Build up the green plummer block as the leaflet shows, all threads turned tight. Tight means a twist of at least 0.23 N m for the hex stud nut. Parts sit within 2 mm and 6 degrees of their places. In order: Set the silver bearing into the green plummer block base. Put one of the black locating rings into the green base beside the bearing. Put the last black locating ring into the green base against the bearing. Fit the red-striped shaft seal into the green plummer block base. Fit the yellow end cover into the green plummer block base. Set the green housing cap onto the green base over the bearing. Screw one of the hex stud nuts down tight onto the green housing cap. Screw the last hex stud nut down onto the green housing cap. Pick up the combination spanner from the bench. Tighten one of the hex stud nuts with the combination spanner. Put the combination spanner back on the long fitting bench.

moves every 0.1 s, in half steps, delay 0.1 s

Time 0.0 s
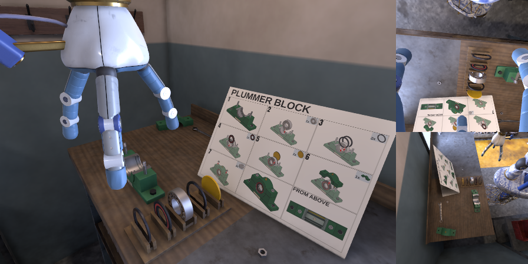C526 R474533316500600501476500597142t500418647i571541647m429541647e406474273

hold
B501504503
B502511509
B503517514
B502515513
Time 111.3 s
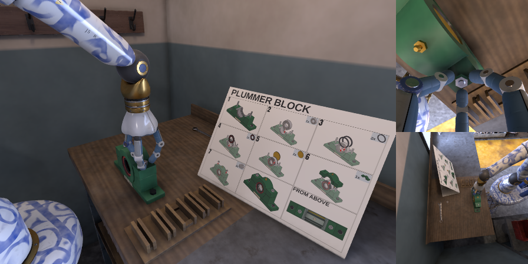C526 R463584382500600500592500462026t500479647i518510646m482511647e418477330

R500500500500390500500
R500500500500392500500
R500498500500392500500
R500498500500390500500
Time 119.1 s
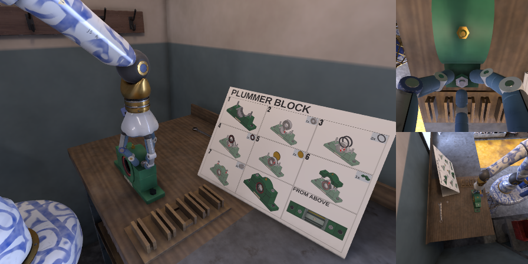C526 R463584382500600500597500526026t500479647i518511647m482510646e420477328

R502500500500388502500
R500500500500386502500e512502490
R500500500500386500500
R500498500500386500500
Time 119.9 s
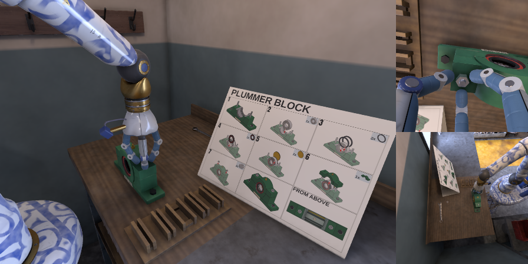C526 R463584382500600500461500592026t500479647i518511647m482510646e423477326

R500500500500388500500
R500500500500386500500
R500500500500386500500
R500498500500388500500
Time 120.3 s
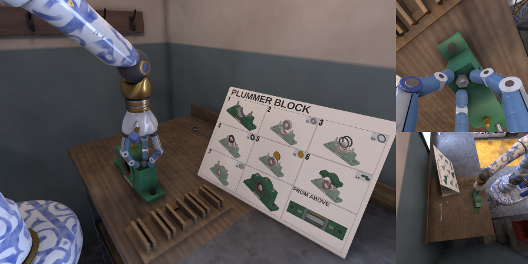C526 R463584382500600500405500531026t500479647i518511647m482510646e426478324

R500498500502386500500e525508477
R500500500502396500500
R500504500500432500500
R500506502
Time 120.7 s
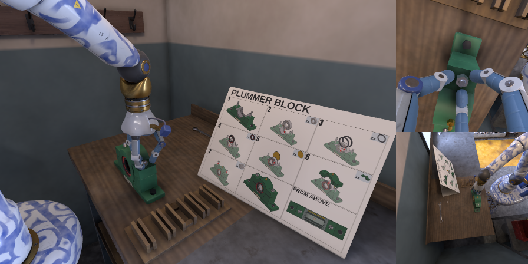C526 R463584382500600500413500452026t500479647i518511647m482510646e431479319

R500504500
hold
hold
R500500500500494500500t500503500i498498500m502500500
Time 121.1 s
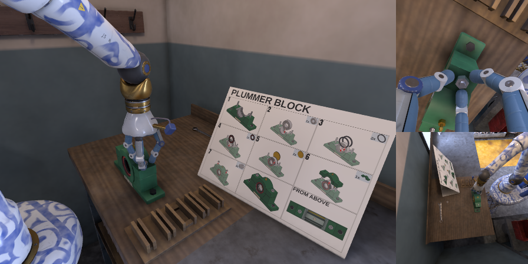C526 R463584382500600500418500442026t500479647i518510647m482510646e432480319

R500500500500488500500t500505500i496497500m504498500
Rt500505500i496497500
R500500500500504500500t500505500i495498500m504498500
R500500500500542500500t500505500i495498500m504498500
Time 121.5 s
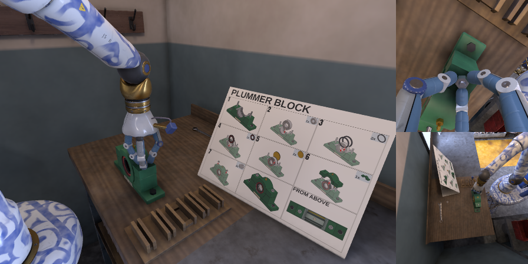C526 R463584382500600500421500439017t500484647i514508647m485509646e433480319

R500500500500584500500t500503500i495498500m504498500
R500500500500606500500t500503498i496498498m503497498
R500502500500610500500t500508495i489495493m510493494
R500502500500610500500t500513493i482492489m515490490
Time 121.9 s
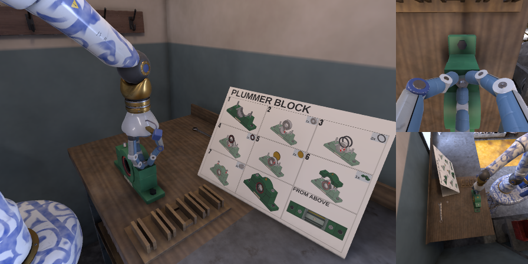C526 R463584382500600500400500496014t500486647i513506647m487508647e428478322

R500500500500608500500t500514493i482492489m516490490
R500500500500608500500
R500500500500608500500
R500500500498606500500m515490490
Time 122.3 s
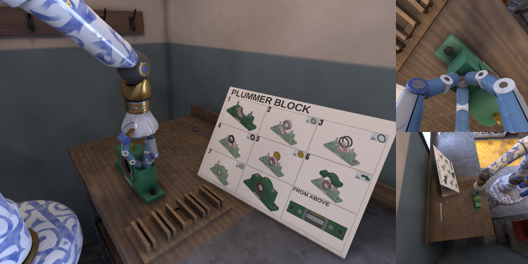C526 R463585381500600500429500570012t500487646i512506646m488508646e424477325

R500500500498608500500
R502500500500608500500
R502500500500610500500
R502500500500610500500
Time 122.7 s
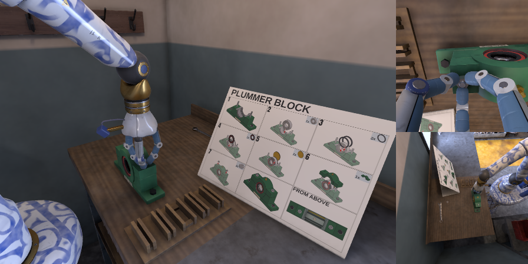C526 R463584382500600500501500600012t500487646i512506646m488508646e422477327

R502500500500608500500e500500500
R502500500500610500500
R502500498500610500500
R502500498500608500500
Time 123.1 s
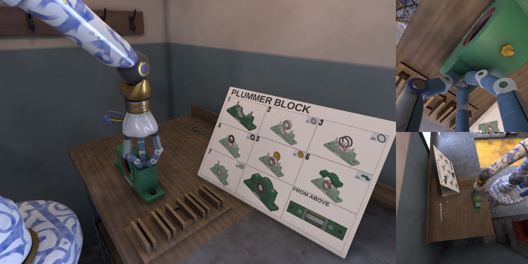C526 R462584382500600500574500567012t500487646i513506646m488508645e422477328

R502500498498608500500
R502500498498608500500i481493490m514489491
R502500498500608498500
R502500498500608498500
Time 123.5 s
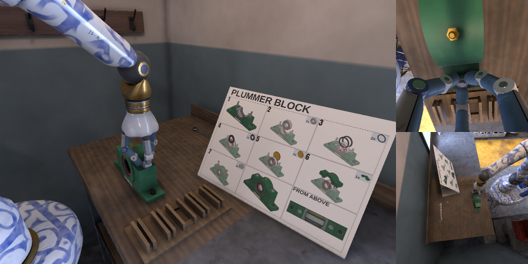C526 R462584382500600500600500492012t500487646i512506646m488507645e420477329

R502500498498608500500
R502500498498608500500
R501500496500610500500
R501500496500610500500
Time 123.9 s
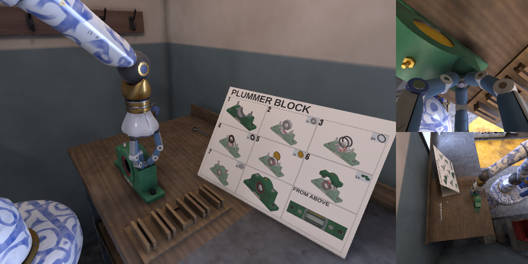C526 R463584382500600500563500422012t500487646i511507646m487506646e419477330

R501500496498600500500
R500500498498562500500
R500500498498522500500
hold
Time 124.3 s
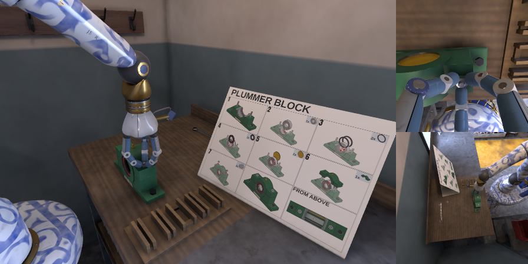C526 R463584382500600500509500400012t500487646i511507646m487506646e419477331

R500500498500500500500i484492490m516492490
hold
Rt500510495i488493493m513494493
R500500498500498500500t500503498i496498498m504498498
R500498498500494500500t500499500i501500500m499500500
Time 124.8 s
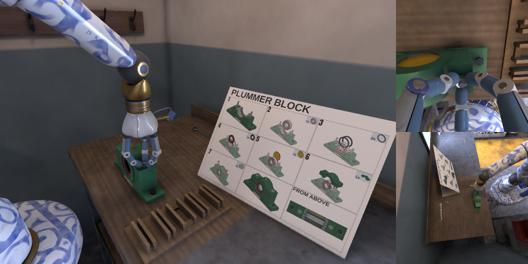C526 R463584382500600500509500400012t500487646i511507646m487507646e419477331

R498498498500484500500t500499500i501501500
R498498498498470500500t500499500i501501500m499501500
R500498500500438500500t500499500i502501500m498501500e507500493
R500498500500404500500t500496499i505503500m496503500
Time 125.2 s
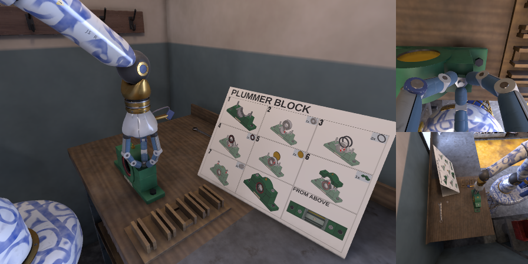C526 R463584382500600500521500402016t500483647i513508647m485507646e418477330

R500500498500388500500t500495499m497502500
R500500500500386500500t500496499m498502500
R500500500500388502500t500499500
R500500500500388502500i501500500
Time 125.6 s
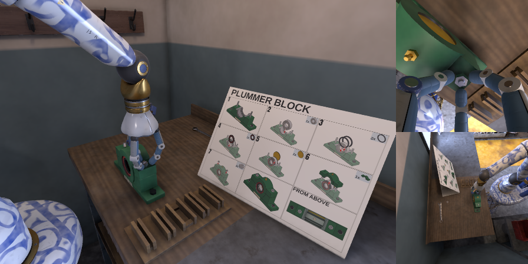C526 R463584381500600500584500445025t500479646i517510647m482509646e419477329

R500500500502386500500m500501500
R500498500502386500500
R500498500500386500500
R500500500500386500500
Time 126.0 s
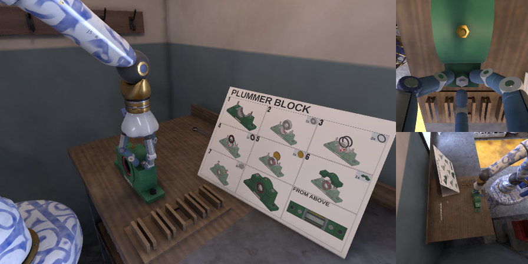C526 R463584381500600500597500526026t500479646i518510647m482510646e420477329

R500500500500388500500
R500500500500388500500e512502492
R500500500500388500500
R502500500500386500500
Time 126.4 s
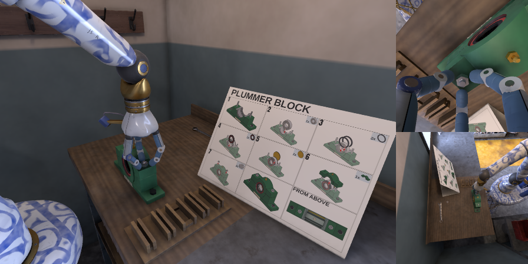C526 R463584382500600500544500590026t500479646i518510647m482510646e421477328

R500498500500386500500
R500498500500386500500
R500500500500388500500
R500500500500388500500
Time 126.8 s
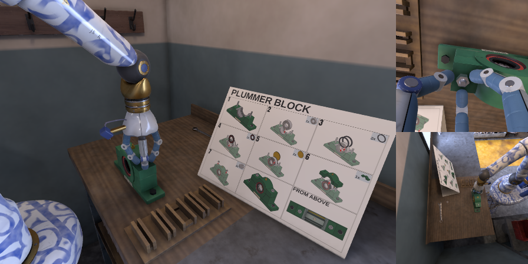C526 R463584381500600500461500592026t500479646i518510647m482510646e422477326

R500500500500386500500e515504487
R500500500500386500500
R500500500500388500500
R500500500500386500500
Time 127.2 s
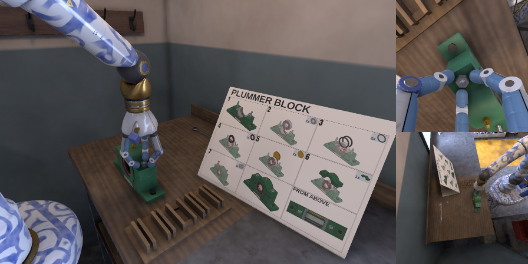C526 R463584381500600500405500532026t500479646i518510647m482510646e425478324

R500498500502386500500
R500500500502394500500
R500502500500436500500
R500504500500478500500
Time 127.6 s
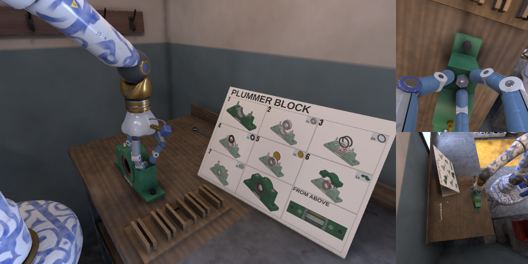C526 R463584382500600500413500451026t500479646i518510647m482510646e429479321

R500502500500496500500
hold
hold
R500500500500500500500t500502500i498499500m502499500
Rt500504500i496498500m504498500
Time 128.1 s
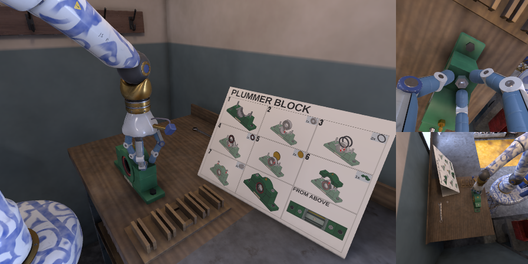C526 R463584381500600500418500442026t500479646i518510646m482510646e430479320

R500502500
R500502500500508500500t500504500i496498500m504498500
R500502500500548500500t500504500i496498500m504498500
R500502500500590500500i496498500m501499500
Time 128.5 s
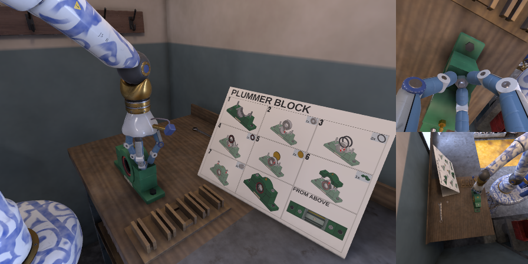C526 R463585381500600500415500448016t500484646i514508646m486509646e430479321

R500502500500612500500t500499500i500501500
R500504500500618500500t500504498i493498497m506495497
R500504500500616500500t500510495i487494493m512491493
R502502500498618500500t500514494i483491490m516488490
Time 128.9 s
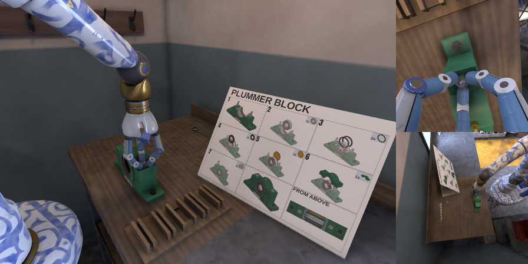C526 R463585382500600500403500526014t500485646i513506646m488509646e425478324

R502502500498616502500t500512494i483492490
R502502500500616500500
R502502500500616500500
R502502500500616500500
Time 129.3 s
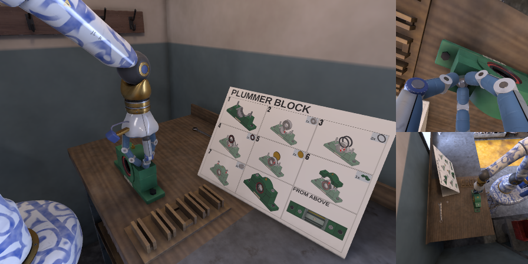C526 R463585382500600500456500590012t500487646i512506646m488508646e423477327

R502502500500618500500e500500502
R502502498498608500500
R502502498500570500500
hold
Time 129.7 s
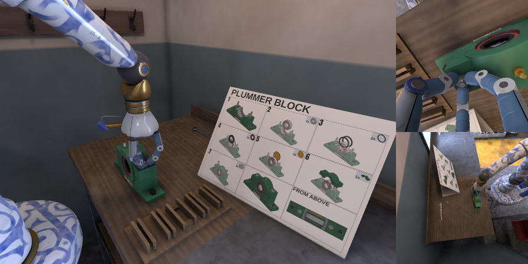C526 R463585382500600500534500594012t500486646i512506646m489508646e422477328

hold
hold
R502502498500546500500t500518490i475489483m522485484
R502502498498590500500t500523486i470486477m527482478
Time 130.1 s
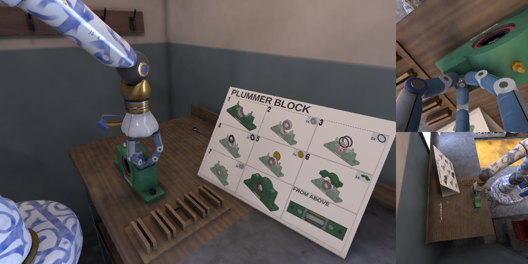C526 R463585382500600500542500591012t500486646i512506646m489508646e422477328

R502502498498608500500
R502504498500608500500i470485477
R500508498500608500500t500517489i474485480m525486480
R500508498500608500500
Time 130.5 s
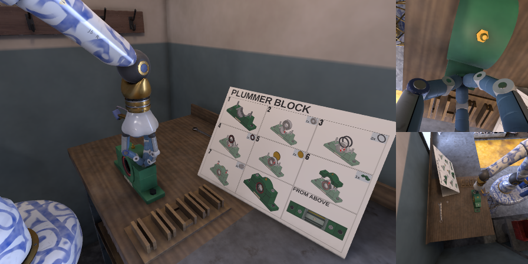C526 R463584382500600500594500534004t500491643i509505644m491505644e420477329

R500508498500610500500t500518488i474485478m525485479
R500508498498610500500
R500508500498608500500
R500508500500602500500
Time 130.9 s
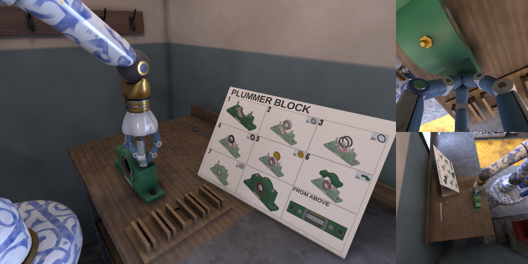C526 R463584382500600500589500455004t500491643i509505644m491505644e419477330

R500508500500564500500
R502508500500526500500
hold
hold
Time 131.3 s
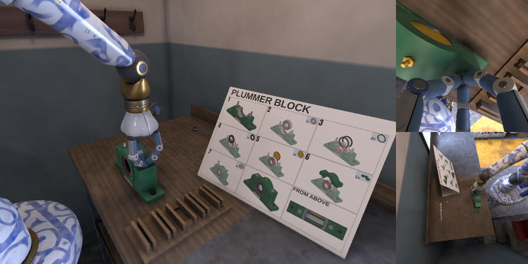C526 R463584381500600500567500425005t500490644i512504645m493506644e418477330

Ri472487478m523484480
Rt500512493i479491486m516488487
Rt500499499i494500496m501497497
Rt500490502i505506501m490503502
Rt500488503i508508502m488505503
Rt500487505i510508504m487505504
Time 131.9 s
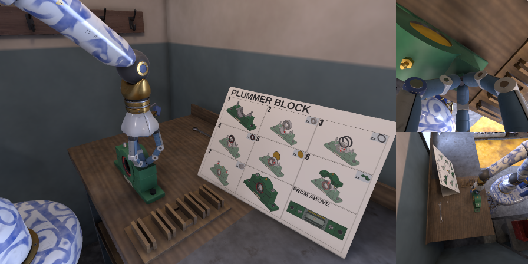C526 R463584381500600500566500425011t500488643i512506644m488507644e419477330

Rt500489504i506504502m494503502
R498496500t500495502i502502501
R496492497i501501501
R498490500t500500501m501500500
